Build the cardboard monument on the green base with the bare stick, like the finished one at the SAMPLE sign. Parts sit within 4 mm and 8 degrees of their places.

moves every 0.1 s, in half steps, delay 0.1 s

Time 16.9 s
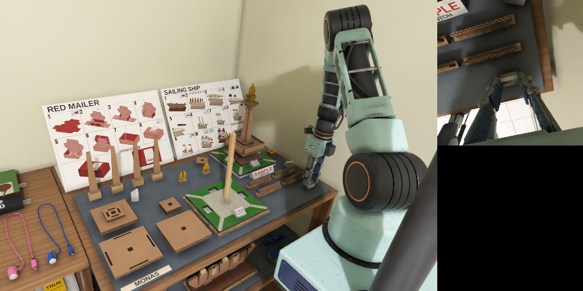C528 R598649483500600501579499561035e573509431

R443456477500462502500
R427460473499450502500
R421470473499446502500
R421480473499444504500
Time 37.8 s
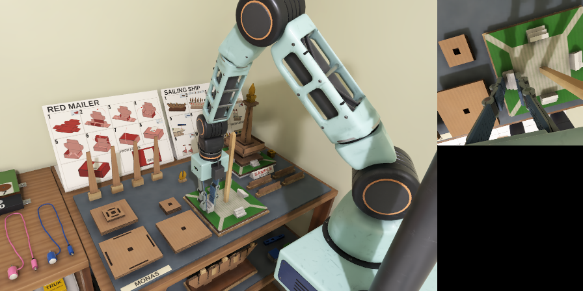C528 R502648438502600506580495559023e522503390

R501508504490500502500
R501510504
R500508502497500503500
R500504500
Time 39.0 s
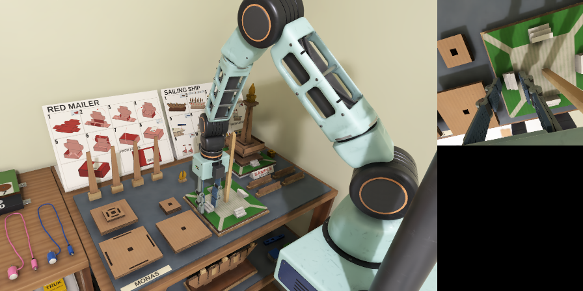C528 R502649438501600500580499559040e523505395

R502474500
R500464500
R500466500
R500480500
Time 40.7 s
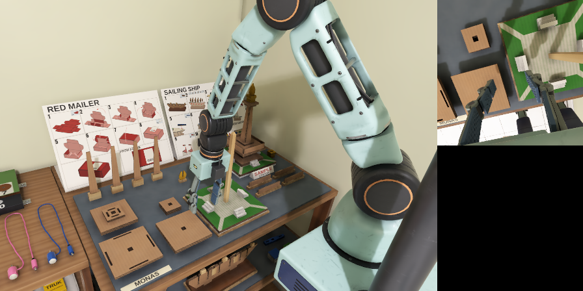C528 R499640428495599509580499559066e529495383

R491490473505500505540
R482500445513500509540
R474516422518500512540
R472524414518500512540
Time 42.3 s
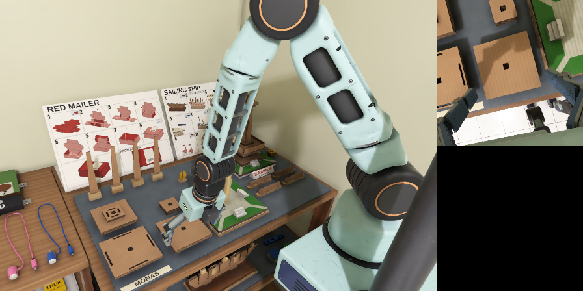C528 R491648404482595526581499559136e522498368

R498518500
R500512500
R500508500
hold
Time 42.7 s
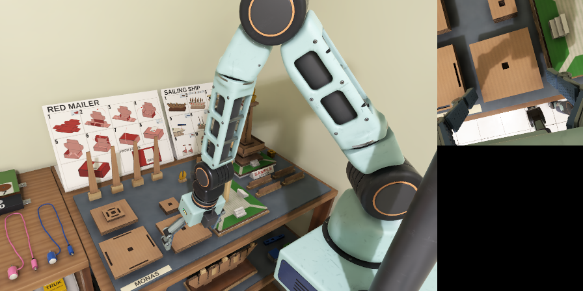C528 R491652404482595526581499559136e520500370

hold
hold
R500500500500498500480
hold
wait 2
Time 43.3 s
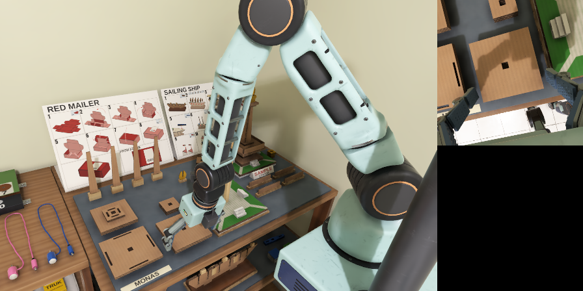C528 R491652404482595526580499560124e520500370

hold
hold
R500494500500502500496
R500482500
R496468509
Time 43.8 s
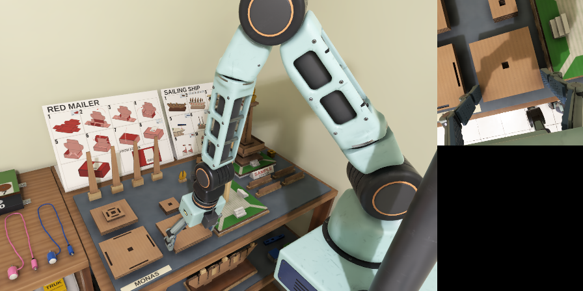C528 R491651404482595526581499559119e521498369

R486452524
R473438546
R461424566
R452418580500510500500
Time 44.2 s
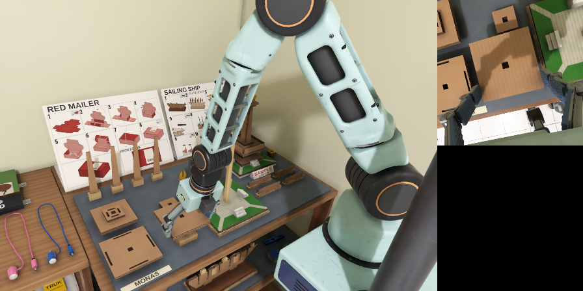C528 R486639412482595526581499559119e528493364

R451420583500528500500
R455418582502544500500
R464410577502554500500e466528447
R482408568502558500500
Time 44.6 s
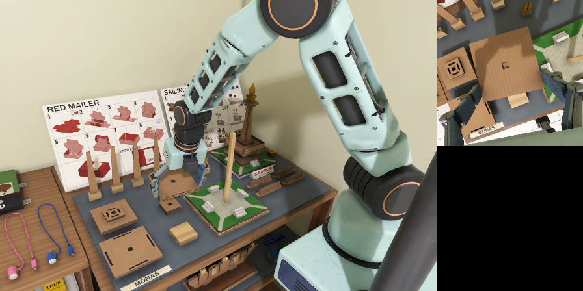C528 R477620430489595529592499538119e524496355

R500406558502558500500
R522410544502558500500
R537410532502560500500
R549414523502562500500
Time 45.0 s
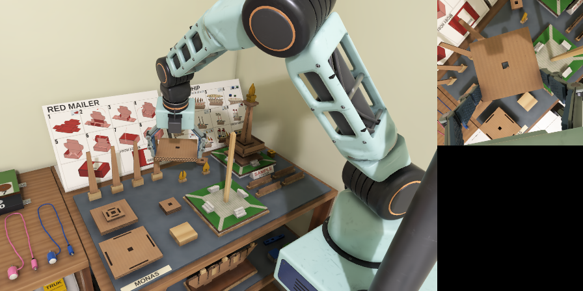C528 R478599441502595532600499495119e522499350

R559420512500560500500
R570422507500560498500e503502487
R575426504500558498500e501502489
R577438501500554498500
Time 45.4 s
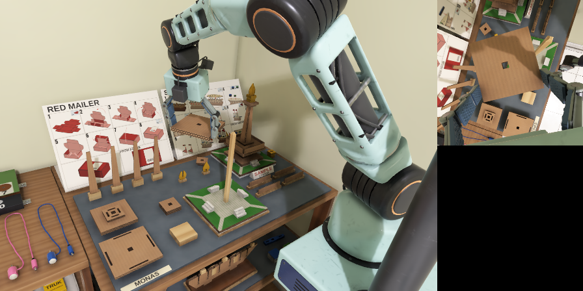C528 R491581443515595529588501453119e523498347

R577456501500546498500
R566488502500536498500
R550522502500530498500
R531542500500522498500
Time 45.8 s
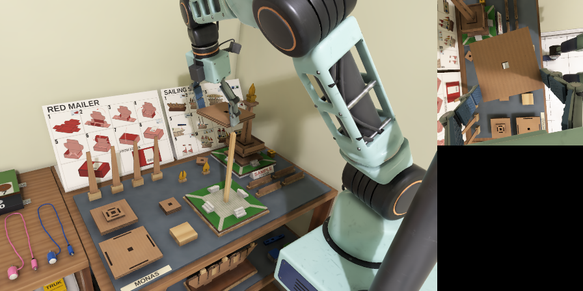C528 R506574444523595522568501427119e523498347

R513544501500516500500
R506534500500510500500
R500516500500504500500
R500506500500502500500
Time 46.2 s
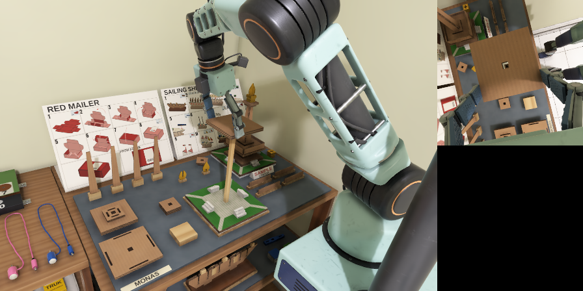C528 R509582444526595520560500420119e520501348

hold
hold
hold
R500504500
R500510502
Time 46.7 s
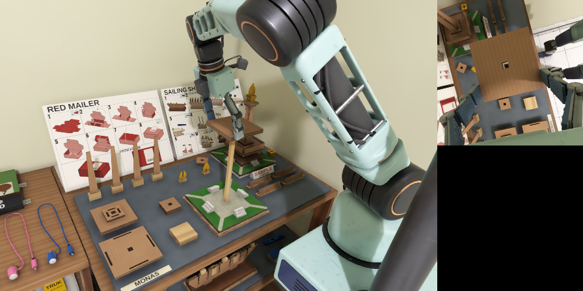C528 R509583444526595519560500420119e520501348

R500516502
R500520500
R500522498
R500526500
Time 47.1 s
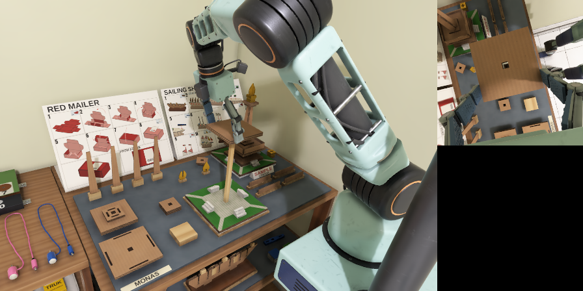C528 R509587444526595519560500420119e519502349

R500540500
R500560500
R500584500e469532508
R500604500
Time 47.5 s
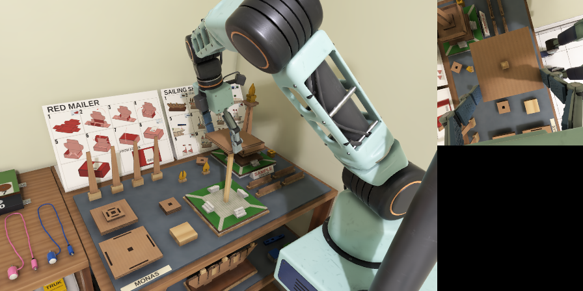C528 R509597444526595519560500420119e514506350

R500604500
R500592500
R500588500
R500590500
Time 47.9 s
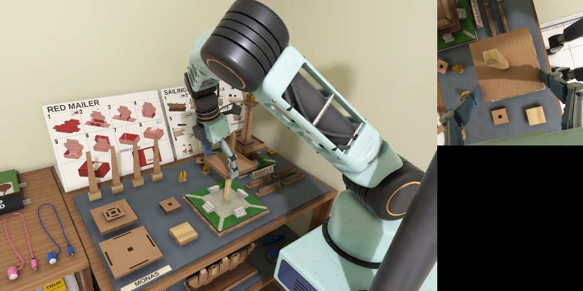C528 R509619444526595519560500420119e507514354

R500590500
R500588500e470546520
R500588500
R500584500
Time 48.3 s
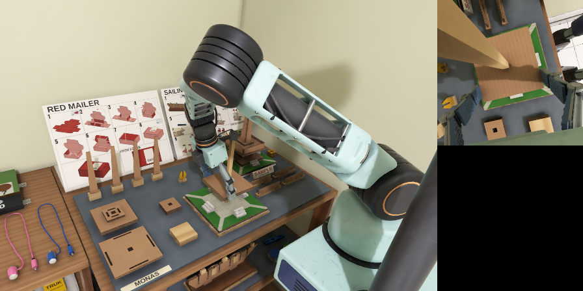C528 R510639444526595519560500420119e500524359

R500558500
R500530500
R500516500
R500510500
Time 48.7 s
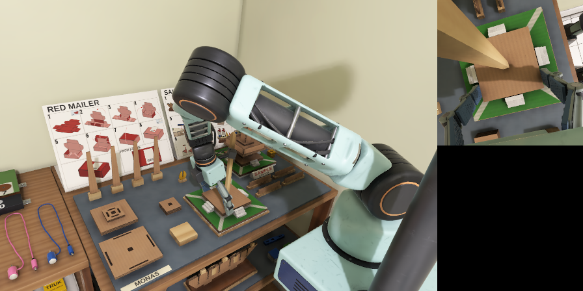C528 R510651444526595519560500420119e498529362

hold
hold
R500500500500500500517
hold
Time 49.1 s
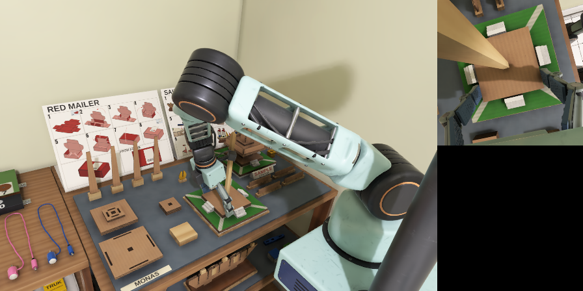C528 R510652444525595519560500420120e498529362

hold
hold
R498498500
R498488499
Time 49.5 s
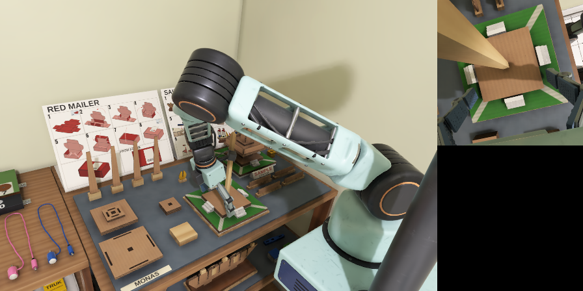C528 R509651444525595519560500420136e498529362

R495474495
R490458492
R487452489
R492468494
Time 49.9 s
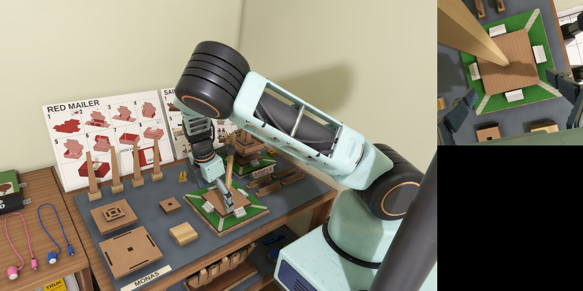C528 R508643442525595519560500420136e500525358

hold
hold
R500500500
R498498499500500500460
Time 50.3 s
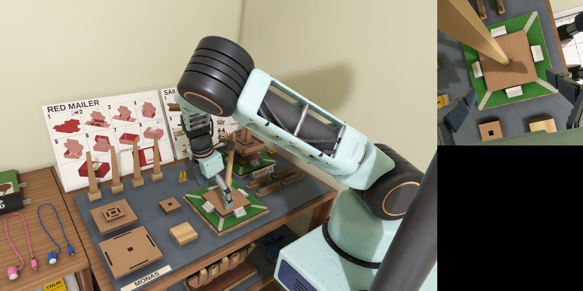C528 R507642442525595519560500420136e501524358

R487490499500500500460
R470484497501500498460
R438490493505500495460
R409500490506500492460e476558469
